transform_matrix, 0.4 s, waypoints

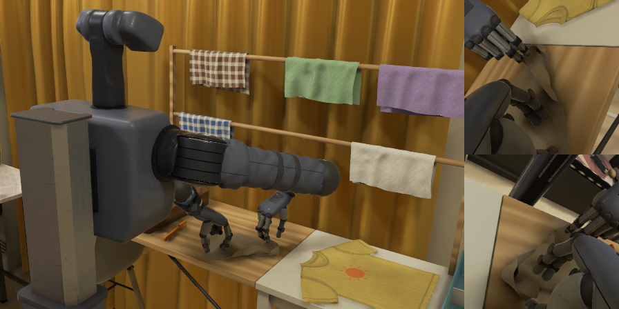R 499 -235 48, 0 0 -100, -87 49 0, 32, tips 15 24 124, 24 71 126, 6 70 125, -10 40 66, -22 39 60. L 364 -106 34, 2 -1 -100, -75 66 -2, 33, tips 15 -23 125, 23 -71 126, 6 -71 125, -10 -40 66, -21 -39 59. Base. Camera -715 -689 680, 86 43 -28, 46 -89 4
right matrix: -0.492 -0.871 0.001 0.499 -0.871 0.492 0.004 -0.235 -0.004 0.001 -1.000 0.048; gripper: 0.032; thumb: 0.015 0.024 0.124; index: 0.024 0.071 0.126; middle: 0.006 0.070 0.125; ring: -0.010 0.040 0.066; little: -0.022 0.039 0.060
left matrix: -0.661 -0.750 0.018 0.364 -0.750 0.661 -0.014 -0.106 -0.001 -0.023 -1.000 0.034; gripper: 0.033; thumb: 0.015 -0.023 0.125; index: 0.023 -0.071 0.126; middle: 0.006 -0.071 0.125; ring: -0.010 -0.040 0.066; little: -0.021 -0.039 0.059
base: 0.000 0.000 0.000

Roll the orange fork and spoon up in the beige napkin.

right matrix: -0.493 -0.870 0.001 0.497 -0.870 0.493 0.004 -0.238 -0.004 0.001 -1.000 0.029; thumb: 0.015 0.023 0.124; index: 0.024 0.071 0.125; middle: 0.006 0.071 0.125; ring: -0.010 0.040 0.065
left matrix: -0.662 -0.750 0.018 0.363 -0.750 0.661 -0.014 -0.106 -0.001 -0.023 -1.000 0.016; thumb: 0.015 -0.023 0.124; index: 0.024 -0.070 0.125; middle: 0.007 -0.071 0.126; ring: -0.010 -0.041 0.065
